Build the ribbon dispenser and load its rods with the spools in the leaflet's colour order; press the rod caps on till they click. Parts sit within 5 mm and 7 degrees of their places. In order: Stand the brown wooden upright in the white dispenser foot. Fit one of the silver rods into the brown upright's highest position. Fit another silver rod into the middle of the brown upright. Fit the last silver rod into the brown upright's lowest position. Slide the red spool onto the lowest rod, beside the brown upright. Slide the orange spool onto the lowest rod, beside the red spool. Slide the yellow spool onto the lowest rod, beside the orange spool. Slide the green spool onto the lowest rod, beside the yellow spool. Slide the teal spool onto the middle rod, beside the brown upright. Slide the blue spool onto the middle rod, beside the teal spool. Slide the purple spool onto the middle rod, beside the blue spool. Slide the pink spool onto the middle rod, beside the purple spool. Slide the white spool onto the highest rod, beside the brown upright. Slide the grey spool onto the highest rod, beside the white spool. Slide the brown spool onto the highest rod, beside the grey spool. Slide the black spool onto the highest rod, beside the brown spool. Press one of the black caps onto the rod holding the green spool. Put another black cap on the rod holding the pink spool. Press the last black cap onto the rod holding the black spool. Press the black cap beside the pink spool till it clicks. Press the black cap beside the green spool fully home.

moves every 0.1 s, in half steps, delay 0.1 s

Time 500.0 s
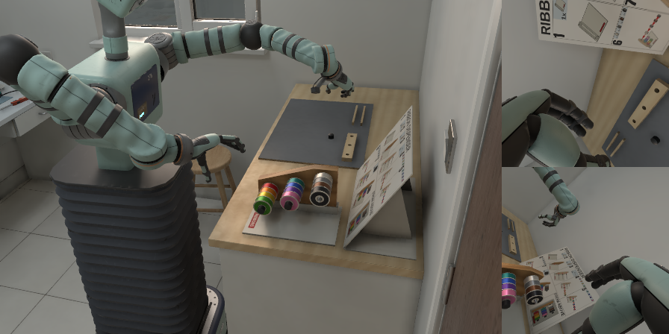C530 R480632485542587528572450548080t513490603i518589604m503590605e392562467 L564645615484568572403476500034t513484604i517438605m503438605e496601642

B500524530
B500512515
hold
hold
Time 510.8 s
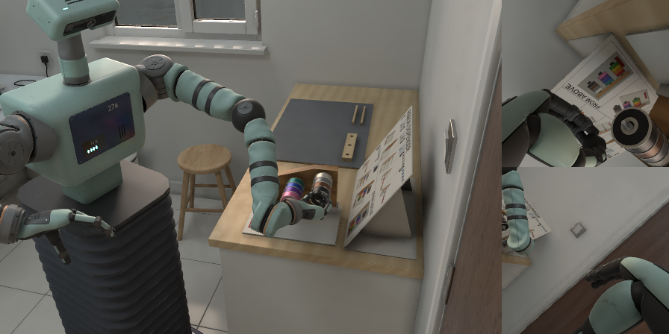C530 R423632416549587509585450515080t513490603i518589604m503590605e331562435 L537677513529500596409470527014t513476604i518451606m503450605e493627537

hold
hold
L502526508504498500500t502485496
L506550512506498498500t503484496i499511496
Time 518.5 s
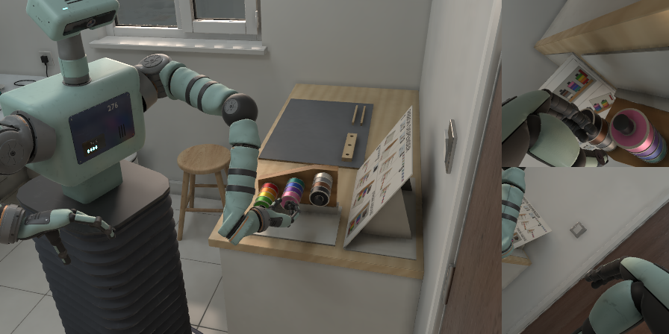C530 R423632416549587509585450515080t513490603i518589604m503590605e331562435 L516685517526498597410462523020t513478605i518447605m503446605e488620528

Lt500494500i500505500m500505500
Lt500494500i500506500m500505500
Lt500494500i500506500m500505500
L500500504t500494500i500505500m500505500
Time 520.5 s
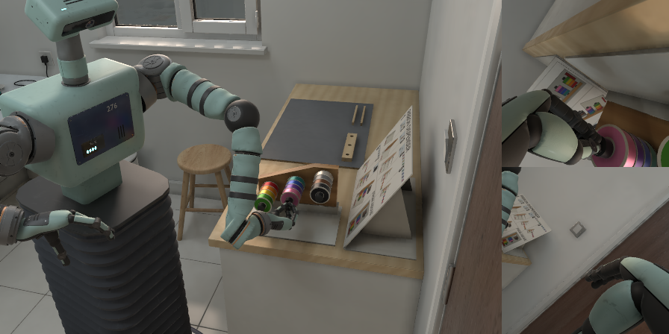C530 R423633416549586509585450514080t513490603i518589604m503590605e331562435 L518692524528494596410463524000t511466604i518460605m504458604e490624531

hold
L502502514
L500506508
L498508500e494520500
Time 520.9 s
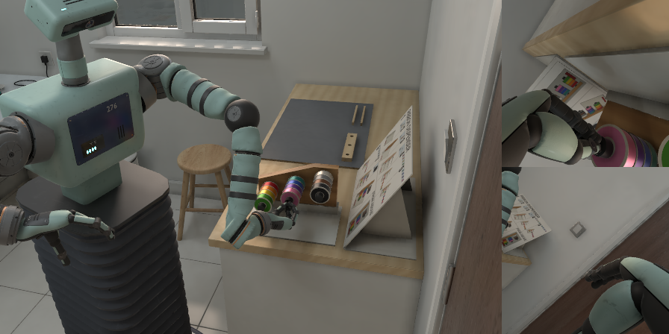C530 R423633416549586509585450514080t513490603i518589604m503590605e331562435 L518692524528494596410463524000t511466604i518460605m504458604e490625531

L496506492
L493494482498500500500
L493478474496498502500i500504499
L495458476494498502500t502492497i499505498m500502499
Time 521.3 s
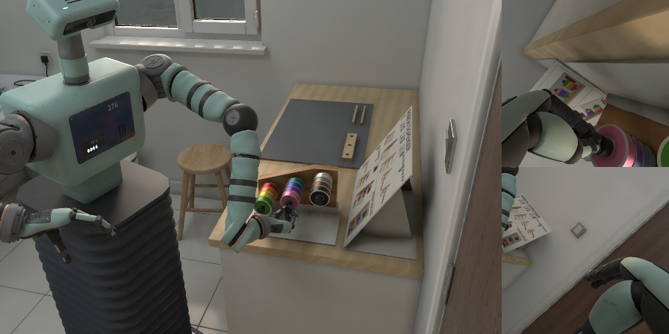C530 R423632417549587509585450515080t513490603i518589604m503590605e331562435 L517693522528494596410463524000t512465604i518459605m504458604e488627530

L497448484494498502500t502491497
L498464494496498502500t502490496i499506497
Lt503489496i499507497m500503499
Lt503488496
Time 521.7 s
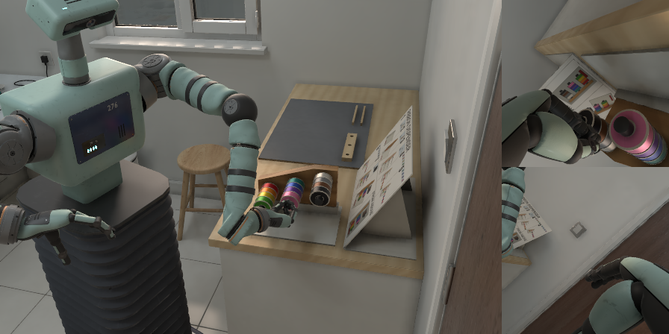C530 R423633416549586509585450514080t513490603i518589604m503590605e331562434 L516685517526498596410463524000t511465604i517460605m504458604e488619528

Lt503491497i500505498m500502499
L496500504t502497499i501500500m500499500
L478514509502500502500m500499500
L457532515506500506500t502497499i501499500m500501500
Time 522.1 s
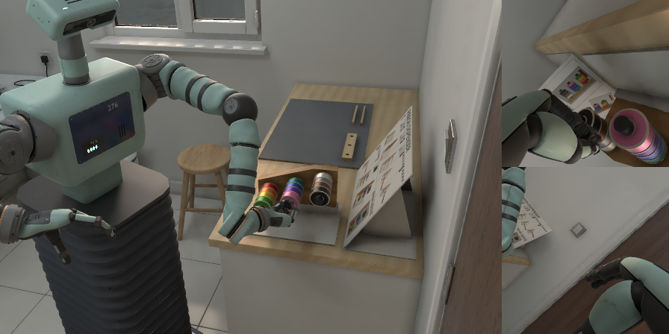C530 R423632416549587509585450515080t513490603i518589604m503590605e331562434 L516685518526498597410463524000t511465604i518461604m503458604e488619528

L445542518508502510500m500501500
L441546520506502510500e486536492
L441548520506500510500t501497499i500499500
L447544520508500510500
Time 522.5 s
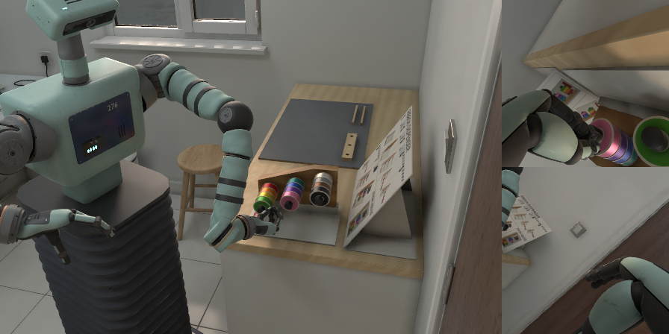C530 R423632416549586509585450515080t513490603i518589604m503590605e331562435 L505694521528495596413456523000t511466604i519461605m503458605e485625526

L465530527506500508500
L487512532
L499502530
L503498522
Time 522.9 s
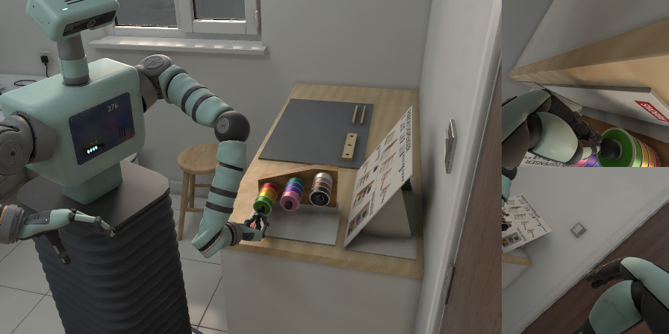C530 R423632416549586509585450515080t513490603i518589604m503590605e331562435 L498701526528493596416450521000t511466604i518461605m503458605e484630525

L505494518
L504492514i501500500
L503492516t502493498i500503499m500501500
L505490518
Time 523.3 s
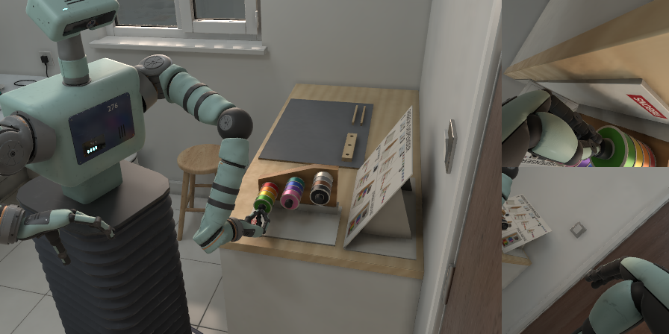C530 R423632416549586509585450514080t513490603i518589604m503590605e331562435 L498701529528493596416450521000t510466604i518461604m503459604e485628527

L507490522
L509492524
Lt503492498
L505496520i499503499
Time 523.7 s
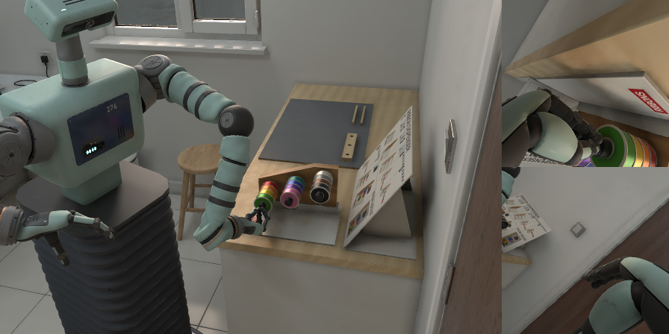C530 R422633415550586509585450514080t513490603i518589604m503590605e331562435 L499699530528493596416450521000t510466604i519461604m503459604e486626527

hold
hold
hold
L502504510
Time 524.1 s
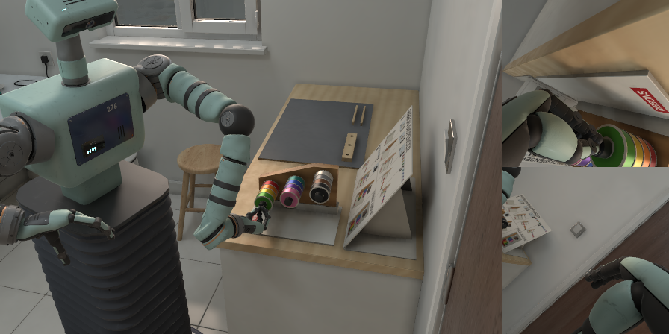C530 R423633416549586509585450514080t513490603i518589604m503590605e331562435 L499699530528493596416450521000t510466604i519461604m503459604e487626527

L500508504e498516504
L496508498
L494504490
L495490480498500502500t502495499i499500500
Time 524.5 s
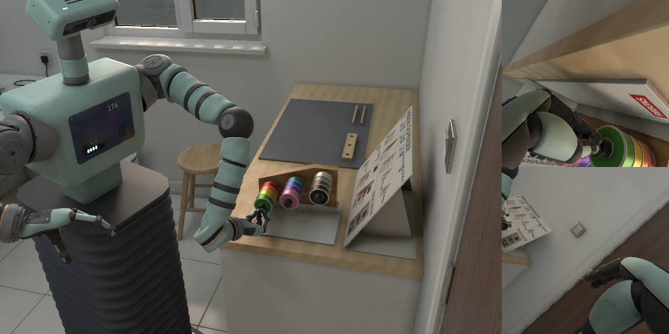C530 R423632417549587509585450515080t513490603i518589604m503590605e331562435 L498701529528493596416450521000t511465604i519461604m503459605e486628527

L493474470496500502500t502495499
L495458472494498502500t502494498
L497452478494496502500i499502499
L500468490496498500500t502493498i499503499m500502499
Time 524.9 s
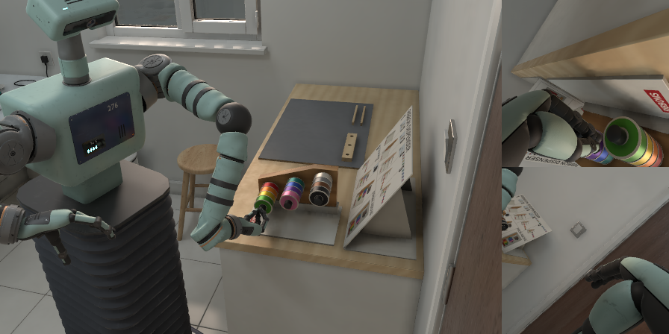C530 R423633416549586509585450514080t513490603i518589604m503590605e331562435 L497695523527497596416450522000t511464604i518459605m503458605e484624525

L500488500t503490496i499506497m500504498
Lt503490497
Lt502497499i500502499m501501499
L500494500i500501500m500501500
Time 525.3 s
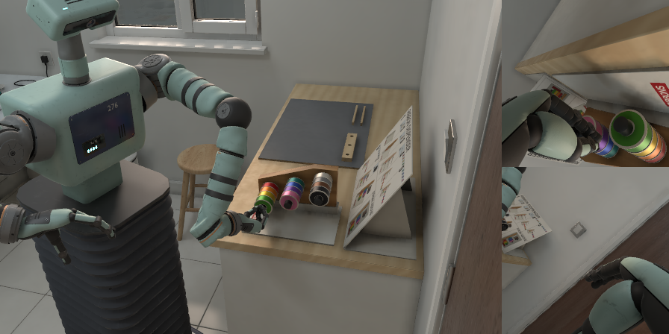C530 R423632416549587509585450515080t513490603i518589604m503590605e331562435 L497692522526498596416450522000t511463604i518459605m503459605e485620524

L498474494t501504500i500495501m500494501
L494454488t501516501i500483502m500483502e500464496
L492444486t501524500i500477500m500475501e498458494
L495442484500498500500t501522500i500478500m501482499
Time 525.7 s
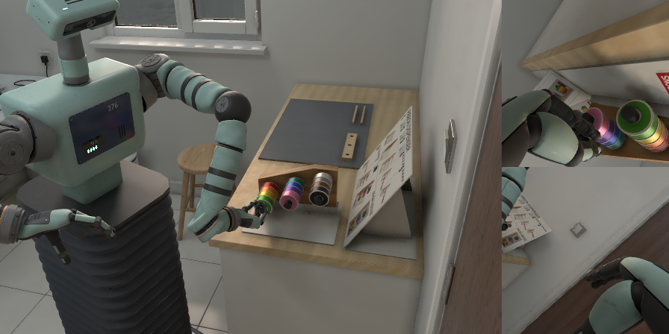C530 R423632416549586509585450515080t513490603i518589604m503590605e331562435 L497686520527498596416450522010t512472605i518451607m503448607e484616523

L495444484t501513499i499485498m501489498
L494450486i499493498
L498470494500500500500t500502500
Li500500499
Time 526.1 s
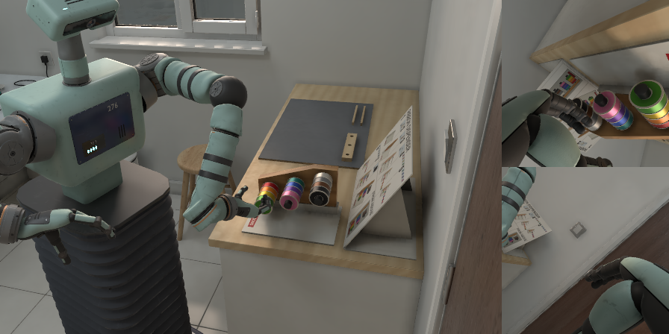C530 R423632416549586509585450515080t513490603i518589604m503590605e331562435 L496675516526498597416450522043t513489604i517433606m504433605e483605521

hold
L500498502
hold
hold
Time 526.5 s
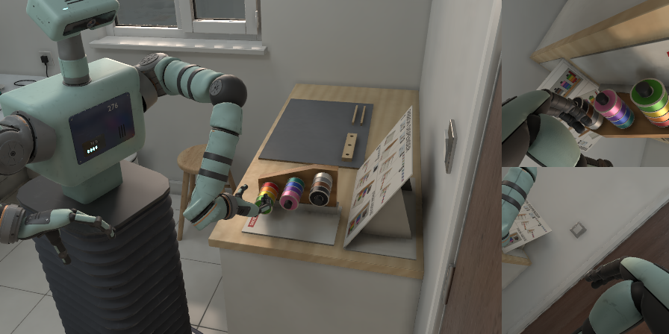C530 R423632416549587509585450515080t513490603i518589604m503590605e331562435 L496675516526498597416450522044t513489604i518433605m504433605e483605521

hold
hold
hold
hold
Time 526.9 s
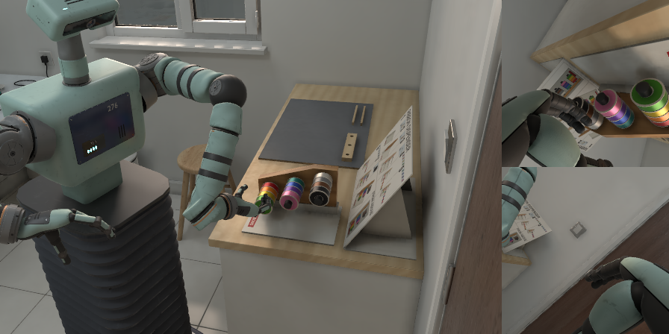C530 R423632416549586509585450515080t513490603i518589604m503590605e331562435 L496675516526498597416450522044t513489604i518433605m504433605e482605521

done
